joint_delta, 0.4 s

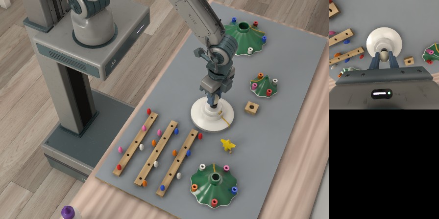R joints 17 35 11 103 -9 43 -164, 563 -76 105, 0 0 -100, 28 96 -1, 25. Torso joints 574. Base. Camera 786 -859 1155, -27 52 -81, 89 46 0

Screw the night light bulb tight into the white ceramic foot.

R444497425502565492898495 B500500500
